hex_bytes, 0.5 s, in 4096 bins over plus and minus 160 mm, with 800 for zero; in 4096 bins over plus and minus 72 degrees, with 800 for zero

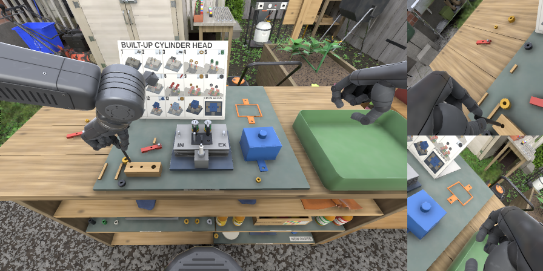R 325 248 298, 1 100 0, -26 0 97, 16, tips 18 25 106, 17 68 108, 6 43 74, -10 40 66, -22 39 59. L -226 348 286, 0 100 0, 94 0 -35, 0, tips 15 -37 124, 16 -54 126, 7 -45 64, -10 -42 57, -22 -42 52. Base. Head 0 45. Camera 495, 0 73 68, 100 0 0

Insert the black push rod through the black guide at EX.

7F97FD802800800800D68800800800800800800800800800800800800800800800AEABB85DF7FE7FE8D7FE6800800800800800800800800800800800800800800800800800800800800
